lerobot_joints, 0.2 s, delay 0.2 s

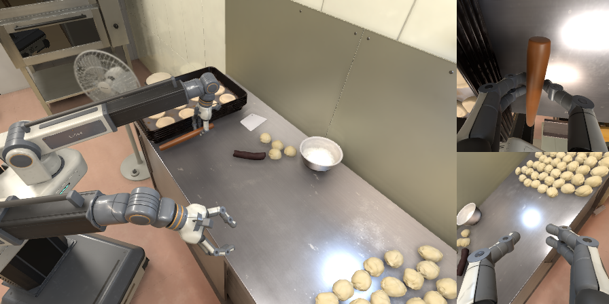R joints -15 103 203 4 -52 108, 817 52 202, 73 26 -63, 7 -95 -31, 41, tips 0 -30 146, 12 29 146, -12 29 146. L joints 38 97 261 -5 -109 97, 529 571 64, -22 -7 -97, 71 -69 -11, 21, tips 0 22 145, 12 -15 146, -12 -16 146. Torso joints 509. Camera 904 -268 854, -19 67 -72, 96 28 0
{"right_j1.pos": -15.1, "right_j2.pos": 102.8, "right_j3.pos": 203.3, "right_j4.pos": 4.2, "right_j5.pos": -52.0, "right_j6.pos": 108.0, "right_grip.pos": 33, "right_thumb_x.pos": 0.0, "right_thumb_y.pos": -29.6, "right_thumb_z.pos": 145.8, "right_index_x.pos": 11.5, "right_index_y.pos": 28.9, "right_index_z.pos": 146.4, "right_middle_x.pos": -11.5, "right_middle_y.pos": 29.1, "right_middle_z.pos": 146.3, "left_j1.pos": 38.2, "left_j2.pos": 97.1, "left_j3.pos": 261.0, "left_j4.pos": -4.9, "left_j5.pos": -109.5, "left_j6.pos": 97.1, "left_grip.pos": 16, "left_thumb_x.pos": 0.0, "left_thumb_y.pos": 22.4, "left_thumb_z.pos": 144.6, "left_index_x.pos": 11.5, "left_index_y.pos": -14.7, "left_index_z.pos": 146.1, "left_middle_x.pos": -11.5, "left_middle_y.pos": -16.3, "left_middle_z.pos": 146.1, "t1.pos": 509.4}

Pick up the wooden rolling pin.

{"right_j1.pos": -15.1, "right_j2.pos": 102.8, "right_j3.pos": 203.2, "right_j4.pos": 4.2, "right_j5.pos": -52.0, "right_j6.pos": 108.0, "right_grip.pos": 33, "right_thumb_x.pos": 0.0, "right_thumb_y.pos": -29.2, "right_thumb_z.pos": 145.3, "right_index_x.pos": 11.5, "right_index_y.pos": 29.0, "right_index_z.pos": 146.3, "right_middle_x.pos": -11.5, "right_middle_y.pos": 29.3, "right_middle_z.pos": 146.4, "left_j1.pos": 37.7, "left_j2.pos": 101.0, "left_j3.pos": 255.7, "left_j4.pos": -5.1, "left_j5.pos": -110.5, "left_j6.pos": 97.5, "left_grip.pos": 5, "left_thumb_x.pos": 0.0, "left_thumb_y.pos": 1.3, "left_thumb_z.pos": 136.2, "left_index_x.pos": 11.5, "left_index_y.pos": 0.8, "left_index_z.pos": 140.1, "left_middle_x.pos": -11.5, "left_middle_y.pos": 0.1, "left_middle_z.pos": 139.2, "t1.pos": 509.5}
